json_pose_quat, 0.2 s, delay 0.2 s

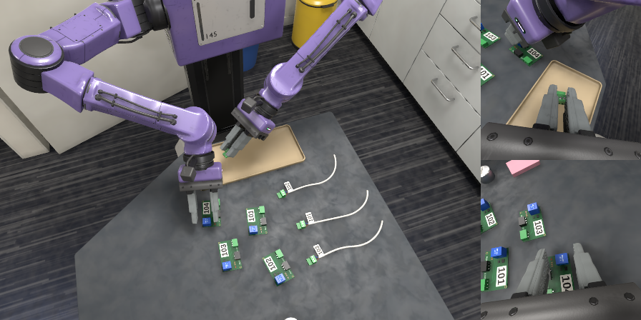R 576 -242 39, 65 -20 -73, -30 -95 0, 38. L 442 -130 67, 21 -76 -62, -96 -27 0, 14. Camera 901 -264 795, -49 17 -85, 37 93 -2
{"right": {"position": [0.576, -0.242, 0.039], "rotation": [0.055, 0.919, -0.140, 0.364], "gripper": 0.038}, "left": {"position": [0.442, -0.130, 0.067], "rotation": [0.265, 0.716, -0.545, 0.346], "gripper": 0.014}}

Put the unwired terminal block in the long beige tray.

{"right": {"position": [0.533, -0.261, 0.100], "rotation": [0.056, 0.920, -0.139, 0.363], "gripper": 0.078}, "left": {"position": [0.446, -0.146, 0.029], "rotation": [0.264, 0.717, -0.541, 0.352], "gripper": 0.000}}
